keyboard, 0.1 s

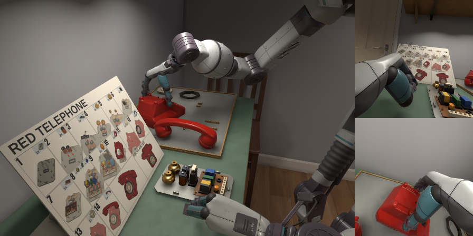R -80 403 998, -3 100 2, -80 -4 60, 110, tips 21 -7 153, 30 123 155, 6 123 154. L 49 447 443, -51 52 68, 80 57 17, 0, tips 29 -54 100, 26 -59 153, 8 -54 93. Base. Camera 503, 0 44 90, 100 -1 0

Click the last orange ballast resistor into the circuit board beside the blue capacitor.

R> r11 x1
